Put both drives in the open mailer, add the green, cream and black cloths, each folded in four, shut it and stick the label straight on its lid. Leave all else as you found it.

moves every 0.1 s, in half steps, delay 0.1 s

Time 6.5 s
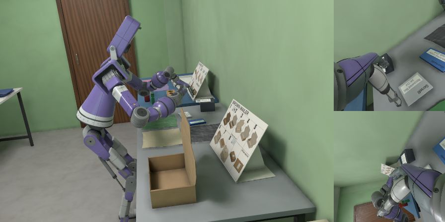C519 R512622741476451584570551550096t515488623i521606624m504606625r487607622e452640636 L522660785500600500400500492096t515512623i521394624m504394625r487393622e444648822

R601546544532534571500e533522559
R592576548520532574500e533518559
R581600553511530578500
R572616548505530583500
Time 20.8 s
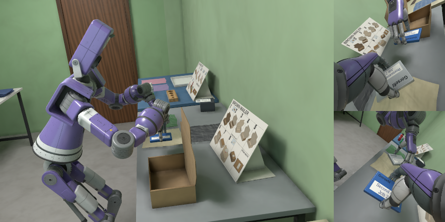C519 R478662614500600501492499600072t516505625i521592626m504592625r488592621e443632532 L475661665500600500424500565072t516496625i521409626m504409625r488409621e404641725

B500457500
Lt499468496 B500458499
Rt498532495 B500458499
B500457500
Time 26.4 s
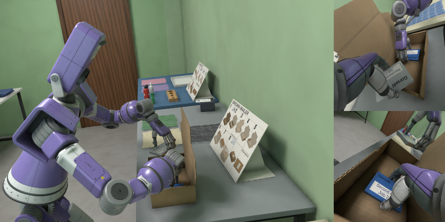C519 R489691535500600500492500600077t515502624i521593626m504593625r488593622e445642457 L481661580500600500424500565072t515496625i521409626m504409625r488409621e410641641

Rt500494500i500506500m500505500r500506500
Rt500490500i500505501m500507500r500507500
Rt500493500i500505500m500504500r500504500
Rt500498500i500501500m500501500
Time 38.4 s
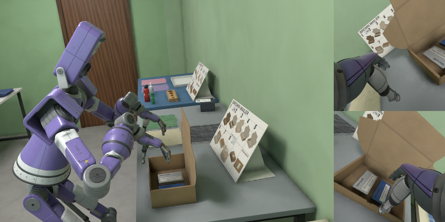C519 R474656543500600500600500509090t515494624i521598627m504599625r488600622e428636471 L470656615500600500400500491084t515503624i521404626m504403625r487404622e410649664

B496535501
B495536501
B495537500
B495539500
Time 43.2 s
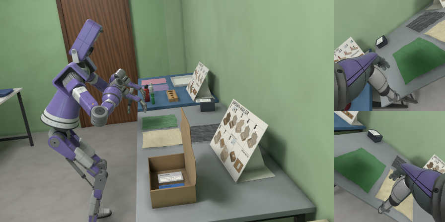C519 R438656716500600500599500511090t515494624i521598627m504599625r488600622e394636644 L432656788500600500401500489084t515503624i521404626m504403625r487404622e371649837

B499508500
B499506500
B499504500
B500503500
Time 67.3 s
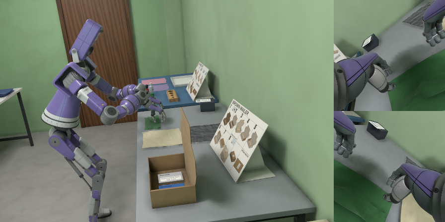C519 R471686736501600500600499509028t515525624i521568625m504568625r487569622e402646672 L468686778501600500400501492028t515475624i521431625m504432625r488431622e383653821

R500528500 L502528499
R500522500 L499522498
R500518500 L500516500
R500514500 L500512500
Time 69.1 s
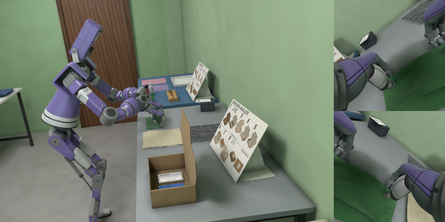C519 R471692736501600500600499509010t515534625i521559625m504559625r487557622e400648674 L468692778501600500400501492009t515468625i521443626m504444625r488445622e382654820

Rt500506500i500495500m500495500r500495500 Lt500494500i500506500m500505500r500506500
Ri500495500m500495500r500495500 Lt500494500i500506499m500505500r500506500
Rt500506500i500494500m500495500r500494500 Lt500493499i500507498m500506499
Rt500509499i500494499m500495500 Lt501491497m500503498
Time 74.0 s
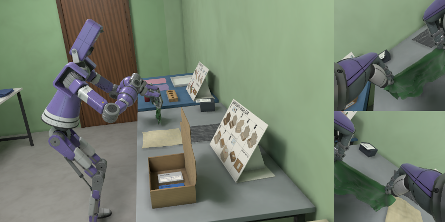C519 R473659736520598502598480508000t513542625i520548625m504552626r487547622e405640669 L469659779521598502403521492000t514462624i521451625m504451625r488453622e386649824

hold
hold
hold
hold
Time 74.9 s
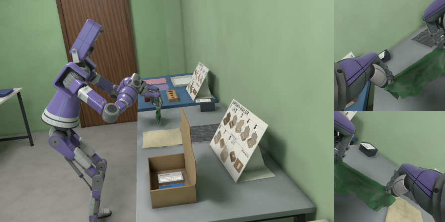C519 R472659736520598502598480508000t513542625i520548625m504552626r487547622e405641669 L469660779521598502403521492000t514462624i521451625m504451625r488453622e386649824

R481526497 L482526499
R477528497 L478528501
R477528497499500498500 L476528500
R475530498 L475528498
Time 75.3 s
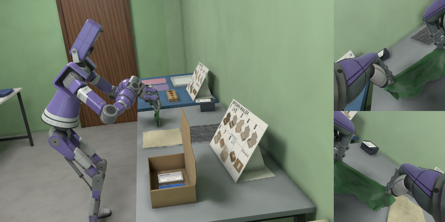C519 R469664736521598502597479508000t513542625i520548625m504552626r487547622e402643667 L465664779521598502403521492000t514462624i521451625m504451625r488453622e382652825

R474530496499502498500 L475528498499500498500
R474530496 L475528498
R475528498499500498500 L473528499501500497500
R477526497 L475528498
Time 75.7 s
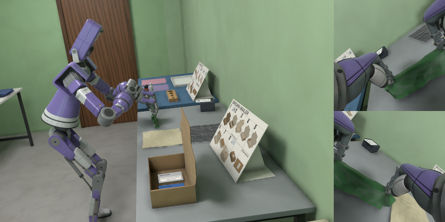C519 R463670736522598502597478508000t513542625i520548625m504552626r487547622e397646665 L460670778522598501403522492000t514462624i521451625m504451625r488453622e375655827

R474526496 L475528498e476506511
R474526496502500499500 L475528498
R474528496501500497500 L473526499
R474526496 L472526497499500498500
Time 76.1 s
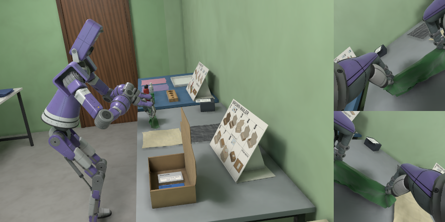C519 R459675735523597502597477508000t513542625i520548625m504552626r487547622e394648664 L456675778523597502403523492000t514461624i521451625m504451625r488453622e372656828

R474526496e484508490 L473528499
R473526499e484506490 L473528499501500497500
R475526498499500498500e483508492 L473526499
R474524496 L473526499
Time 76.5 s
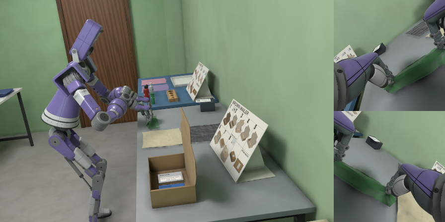C519 R454680735524597502597476508000t513542625i520548625m504552626r487547622e390650662 L450680777524597502403524492000t514461624i521451625m504451625r488453622e366659829

R472528497 L472526497
R474524496 L472524497499500498500
R474526496499500498500 L473526499
R474524496 L473526499
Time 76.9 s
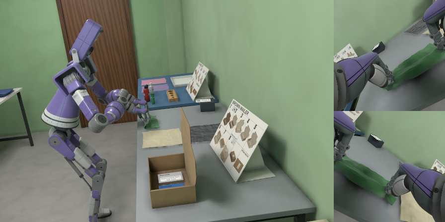C519 R449685734525597502597475508000t513542625i520548625m504552626r487547622e386652660 L445685777525597502404525492000t514461624i521451625m504451625r488453622e360660830

R477522497 L476524500502500499500
R481520497 L479520498
R486516498 L484516498
R490510498 L489510500
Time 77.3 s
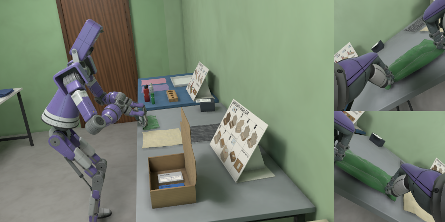C519 R444689734526597502596474508000t513542625i520548625m504552626r487547622e382654659 L440689776526597502404526492000t514461624i521451625m504451625r488453622e355661831

R493506499 L494506501
hold
hold
hold
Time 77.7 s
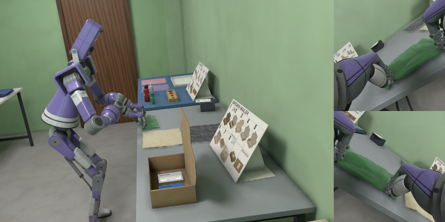C519 R442691734525597502596474508000t513542625i520548625m504552626r487547622e380654659 L439691776526597502404526492000t514461624i521451625m504451625r488453622e354662831

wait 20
Rt505532484i499484492m501490494 Lt505469485i498518491m501508495r500499500
R499498498t504520490i500492496m500496496r500505500 L498500501t504479491i499509496m501501497r499494500
R499496498t502500498i501507501m500508499r500512500 L498498501t502498498i500492501m500489500r499486500
R499496498t501486500i501516501m500511500r500514500 L498498501t501511500i500484500m501483501r499483500
Rt502482501i500515501m501513500r500516501 L497498499t501513500i499483500m500485500r501488500
R498498501t501485501i499513500m500509500r501509500 L497498499t501514501i499486499m500491500r501491500
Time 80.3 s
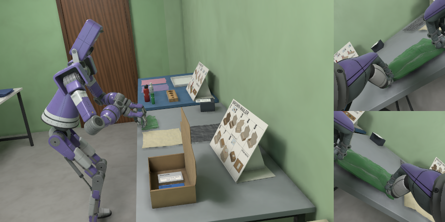C519 R442690733525597502596474508000t514541623i522554626m504558625r487557622e380654659 L438690776526597503404526492002t514461623i521445626m504442625r487442622e354661831

R496496502i499506500r500506500 L497498499t500506501i500495500
Rt500499500m500501500 L497498499t500501500
Rr500501500 L497498499t500499500
Lm500501500
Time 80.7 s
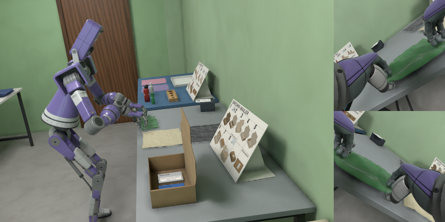C519 R441690733525597502596474508025t515527624i521566626m504566625r487567622e380654659 L438690776526597502404526492025t515473624i521433625m504433625r488433622e353661831

hold
hold
R500486500 L500486500
R499472498 L501472502500502500500e512492508
R501462497 L503462501500504500500e517488512
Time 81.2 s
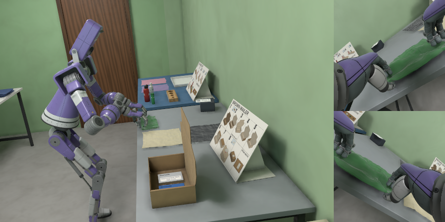C519 R441689734525597502596475508024t515527624i521567626m504566625r488567622e380654659 L438689776526597502404526492024t515473624i521433625m504434625r488433622e353661831

R500460496 L501462502501508502500e518486516
R501462493501498502500 L502466499502518504500
R502466490500496504500e516480486 L504470498500528504500
R505470487500496504500e517478484 L508474499501532506500
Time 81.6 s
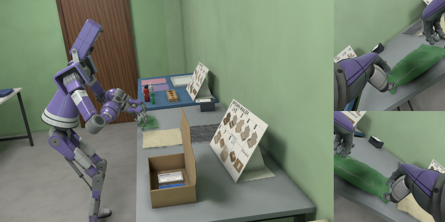C519 R441680732525597503596475509024t515527624i521567626m504566625r488567622e383651657 L438681776524597501403524501024t515473624i521433625m504434625r488433622e358657836

R504474485500496504500 L510478498501532506500
R505480482500496504500 L512482497501532506500
R505480482499496503500 L511484495501532506500
R504482480499496503500 L513488494502534505500
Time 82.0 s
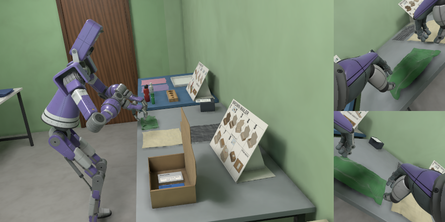C519 R442675729522598503597478512024t515527624i521567626m504566625r488567622e385647653 L440676775520598496405520524024t515473624i521433625m504434625r488433622e363650843

R506484480500496504500 L515490493502534505500
R506486480500496504500 L515490493501532506500
R508486479500496504500 L514492492501532506500
R506486480500496504500 L512496492500532504500
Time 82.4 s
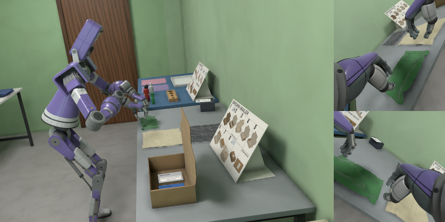C519 R443672726520598503597480514024t515527624i521567626m504566625r488567622e385644650 L442674774515599494411516543024t515473624i521433625m504434625r488433622e367646846

R506486480500496504500 L512498492502532504500
R505486482500496504500 L511498491502532504500
R507486481499496503500 L513498490503534503500
R507486481499496503500 L512500488503534503500
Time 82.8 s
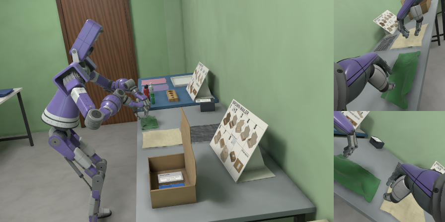C519 R444669722516599503597483517024t515527624i521567626m504566625r488567622e385640646 L444674772511599492423513562024t515473624i521433625m504434625r488433622e372641847

R505488482499496503500 L511502486504532505500
R507486481499494503500 L510500484506532504500
R507486481500494504500 L512500483505534502500
R506488480500496504500 L512500483503532503500
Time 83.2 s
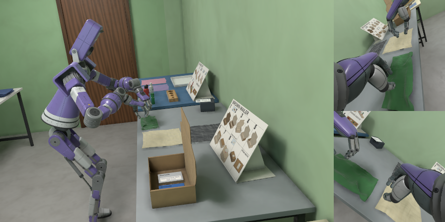C519 R446666717514599503597485522024t515527624i521567626m504566625r488567622e385635641 L447674769506600494442508581024t515473624i521433625m504434625r488433622e381637844

R508488479499496503500 L512500483503532503500
R509488481499496503500 L511498482505532502500
R509488481499496503500 L512500479505534502500
R507490481499496503500 L512500479505532502500
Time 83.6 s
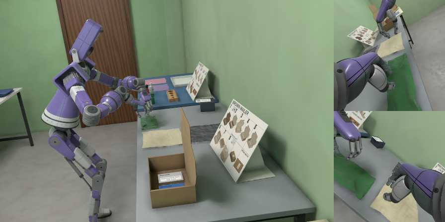C519 R447664714512599503596488524024t515527624i521567626m504566625r488567622e384631639 L449674766504600496460506591024t515473624i521433625m504434625r488433622e386636841

R507492481499496503500 L512500479503532503500
R507492481500496504500 L511500480503530503500
R508494483499496503500 L510500482503526503500
R506496489 L507500486505518502500
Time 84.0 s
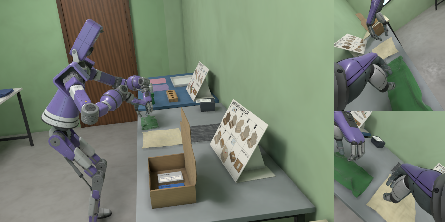C519 R448662710509600503596490527024t515527624i521567626m504566625r488567622e384628636 L451674762501600498482502598024t515473624i521433625m504434625r488433622e393634834

R503498492501498502500 L507500490503512501500
R500498496501498502500 L504500494500508500500
Le504492500
hold
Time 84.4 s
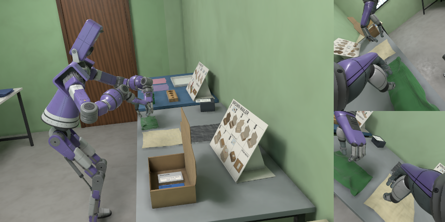C519 R449661708508600503595491529024t515527624i521567626m504566625r488567622e383626635 L452674760500600500492500600024t515473624i521433625m504434625r488433622e397633830

hold
L497506499t500503500i500497500m500496500r500497500
L498510496t500504500i500496500r500496500
L497518493m500496500
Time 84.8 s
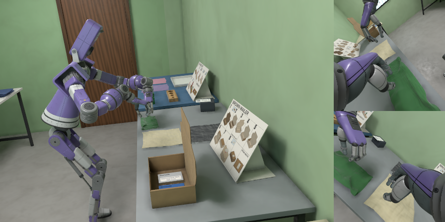C519 R449661708508600503595491529024t515527624i521567626m504566625r488567622e383626635 L452674759500600499492501600027t515474624i521432625m504432625r488432622e397633830

L496524491
L496528491
L497530493
L498534495
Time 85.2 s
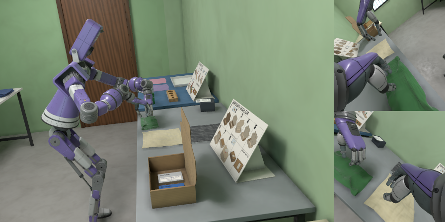C519 R449661708508600503595491529024t515527624i521567626m504566625r488567622e383626635 L452679758500600499492501600032t515476624i521429625m504430625r488429622e396635829

L499536498
L500536500
L498536501
L500532500
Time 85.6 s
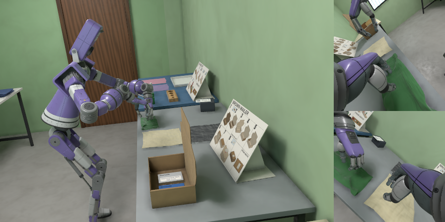C519 R449661708508600503595491529024t515527624i521567626m504566625r488567622e383626635 L451687757500600500492500600032t515476624i521429625m504430625r488429622e395638827

L500526500
L500520500
L500516500
hold
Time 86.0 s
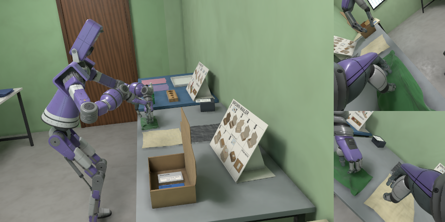C519 R449661708508600503595491529024t515527624i521567626m504566625r488567622e383626635 L451692757500600499492501600032t515476624i521429625m504430625r488429622e394639826

hold
hold
Lt500498500i500502500m500502500r500504500
Lt500495500i500505500m500505500r500506500
hold
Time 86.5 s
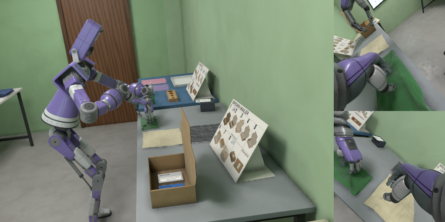C519 R449661708508600503595491529024t515527624i521567626m504566625r488567622e383626635 L451692757500600499492501600030t515476624i521431625m504431625r488432622e394640826

Li500505500m500505500r500506500
L498504501498500501500t500496500i500505500m500505500r500506500
Lt500496500i500505500m500505500r500506500
Lt500496500i500505500m500505500r500506499
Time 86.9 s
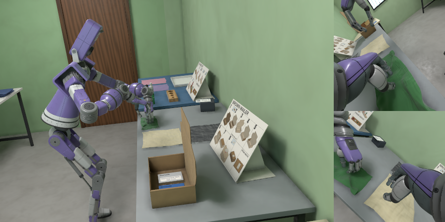C519 R449661708508600503595491529024t515527624i521567626m504566625r488567622e383626635 L451692757500600499492501600021t515473624i521436625m504437625r488438622e394640826

Lt500495500i500505500m500505500r500506499
Lt500495500i500505500m500505500r500506500
Lt500495500i500505500m500505500
Lt501494500i500506500m500505500r500505500
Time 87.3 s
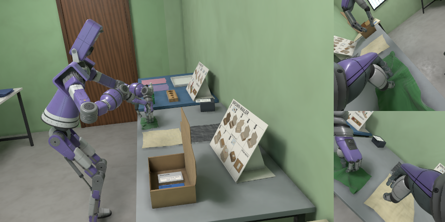C519 R449661708508600503595491529024t515527624i521567626m504566625r488567622e383626635 L451692757500600499492501600012t514470625i521442626m504443625r487445622e394640826

L500506500t501493500i500506500m500505500r500506500
Lt500493500i500506500m500505500
Lt500498499i500507499m500506500r500504500
L500506500500500500500i500507498m500506500
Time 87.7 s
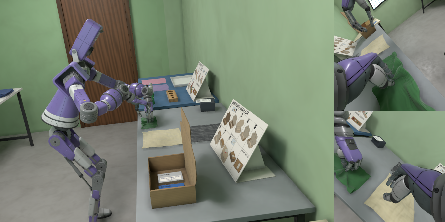C519 R449661708508600503595491529024t515527624i521567626m504566625r488567622e383626635 L451692757500600499492501600003t515466625i521447626m504448626r487451622e394640826

Lt501489497i499506498m500502499
L499506503t502477493i498511496m501504497
Lt504466486i498516492m501506495
Lt504465484i498519491m501508495
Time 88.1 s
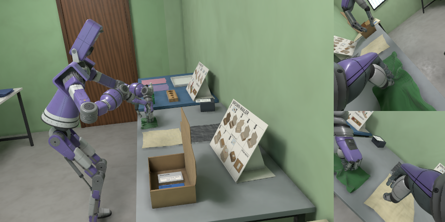C519 R449661708508600503595491529024t515527624i521567626m504566625r488567622e383626635 L451692757500600499492501600000t514464625i520450626m504450626r487453622e394640826

hold
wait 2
L498502501
L498496501
L498486501
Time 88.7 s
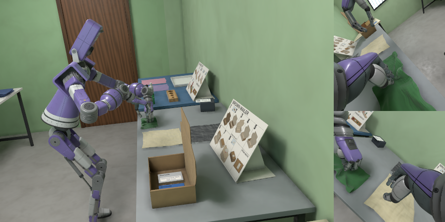C519 R449661708508600503595491529024t515527624i521567626m504566625r488567622e383626635 L451692757500600499492501600000t514462625i522450626m504449626r487453622e394640826

L501478502
L500470500
L500468500
L500466500
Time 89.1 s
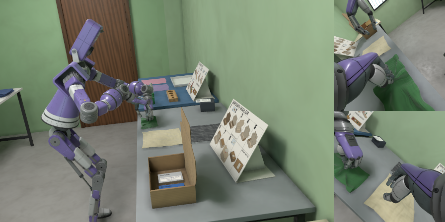C519 R449661708508600503595491529024t515527624i521567626m504566625r488567622e383626635 L451687757500600499492501600000t514460624i522450626m504449625r487453622e394638827

L500466500
L500468500
L500474500
L500480500
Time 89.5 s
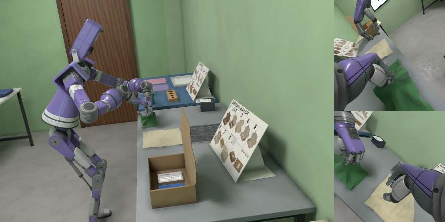C519 R449661708508600503595491529024t515527624i521567626m504566625r488567622e383626635 L451680757500600499492501600000t514460624i522450626m504449625r487453622e396636829

L500486500
hold
L500498500
hold
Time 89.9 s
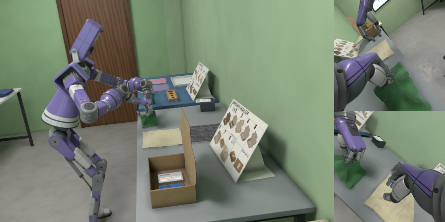C519 R449661708508600503595491529024t515527624i521567626m504566625r488567622e383626635 L451678757500600499492501600000t514460624i522450626m504449625r487453622e396635829

hold
L500496500
L500490500
L502480499
L500474500
L500468500
